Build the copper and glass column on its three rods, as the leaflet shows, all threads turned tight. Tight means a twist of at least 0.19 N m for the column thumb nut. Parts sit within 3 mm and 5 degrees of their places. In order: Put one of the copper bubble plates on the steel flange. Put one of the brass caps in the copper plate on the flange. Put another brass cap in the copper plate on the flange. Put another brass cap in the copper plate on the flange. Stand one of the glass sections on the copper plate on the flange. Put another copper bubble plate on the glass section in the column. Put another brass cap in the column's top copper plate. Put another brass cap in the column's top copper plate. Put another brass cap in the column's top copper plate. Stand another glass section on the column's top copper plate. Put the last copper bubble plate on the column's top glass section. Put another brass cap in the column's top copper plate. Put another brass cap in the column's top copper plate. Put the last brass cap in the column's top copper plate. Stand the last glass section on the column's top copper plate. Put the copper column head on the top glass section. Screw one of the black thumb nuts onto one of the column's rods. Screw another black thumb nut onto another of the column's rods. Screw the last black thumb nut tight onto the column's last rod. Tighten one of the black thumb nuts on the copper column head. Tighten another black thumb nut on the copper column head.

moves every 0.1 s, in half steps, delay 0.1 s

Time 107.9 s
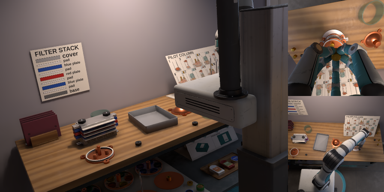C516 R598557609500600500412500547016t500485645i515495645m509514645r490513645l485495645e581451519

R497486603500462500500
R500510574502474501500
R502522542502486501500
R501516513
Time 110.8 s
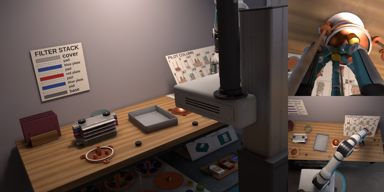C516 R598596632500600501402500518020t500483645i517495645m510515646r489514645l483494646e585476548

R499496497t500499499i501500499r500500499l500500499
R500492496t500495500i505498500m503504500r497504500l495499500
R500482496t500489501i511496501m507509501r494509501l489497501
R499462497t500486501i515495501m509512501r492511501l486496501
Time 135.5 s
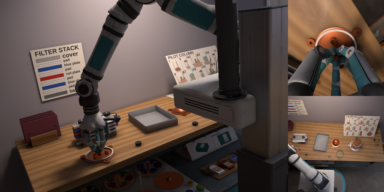C516 R438617497501600500409500459007t500489646i511497647m507510646r493509646l489497647e503476488

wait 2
R503474499
R503450499
R503428499
R503412499
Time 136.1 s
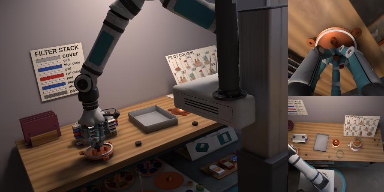C516 R438610497500600500409500459007t500489646i511497647m507510646r493509646l489497647e506474488

R503406499
R500412500
R503432499
R503452499
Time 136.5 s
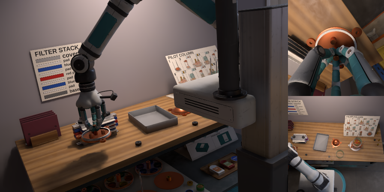C516 R437593497500600500409500459007t500489646i511497647m507510646r493509646l489497647e514465487

R503474499
hold
hold
hold
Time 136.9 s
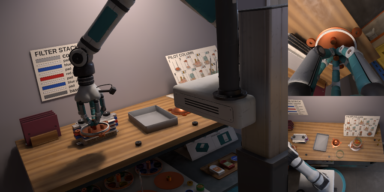C516 R438589497500600500409500459007t500489646i511497647m507510646r493509646l489497647e517462486

hold
hold
hold
R503496499
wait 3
B500498500
B499491500
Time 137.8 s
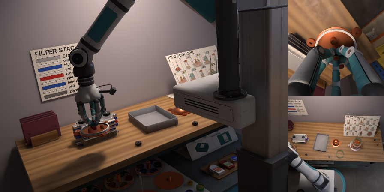C516 R438589497500600500409500459007t500489646i511497647m507510646r493509646l489497647e517462486

B499481500
B498470500
B498461500
B497452500
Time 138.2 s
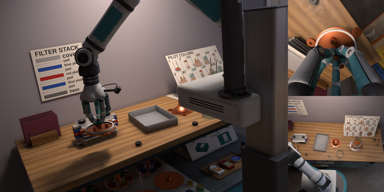C516 R444589500501600500409500459007t500489646i511497647m507510646r493510646l489497647e523462490

B497446500
B496440499
B496436499
B496433500
